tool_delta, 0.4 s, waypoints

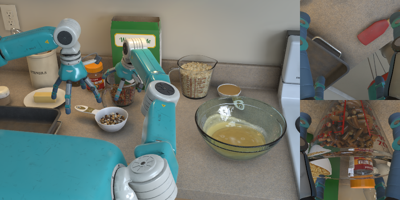R -120 726 1290, -28 87 41, -93 -36 11, 126, tips 0 -72 123, 71 0 123, 0 71 123, -71 0 123. L -240 627 1026, 0 100 0, 99 0 -17, 126, tips 0 73 123, 73 0 123, 0 -73 123, -73 0 123. Camera 811, -1 53 85, 100 2 0

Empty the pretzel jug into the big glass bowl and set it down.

R500500511500500500474t500513501i486500500m500485502r514500501 L500500500
